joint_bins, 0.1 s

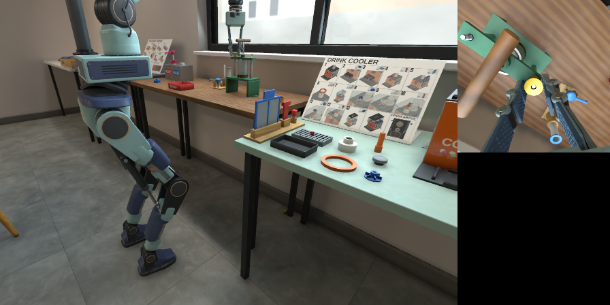R joints -17 41 -17 75 12 66 118, 614 66 998, 0 0 -100, -87 49 0, 27. Torso joints 363. Base. Camera -201 -1029 1036, 53 74 -42, 82 -58 0

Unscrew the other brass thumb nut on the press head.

134 128 137 128 121 128 89 0 128 128 128 128
